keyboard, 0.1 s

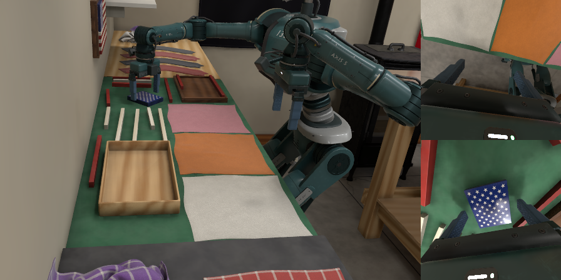R -202 505 1428, 1 100 0, 57 -1 82, 110. L 211 362 936, 0 100 0, -17 0 99, 110. Base. Camera 535, 3 43 90, 100 -8 0

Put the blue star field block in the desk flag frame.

R> a1 f2
